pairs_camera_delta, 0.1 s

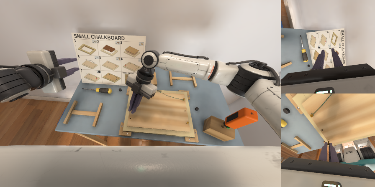R -41 80 519, -31 80 51, 78 52 -35, 8. L -295 -129 464, 1 -43 90, 1 -90 -43, 30. Base. Head 0 57. Camera 570, 0 -55 -84

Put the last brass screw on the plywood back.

R: position x=-12 y=+20 z=-6 rotation rx=+0.0 ry=-2.0 rz=-2.7 grip=-8 | L: position x=+0 y=+0 z=+0 | base forward=+0 left=+0 turn_left=+0.0
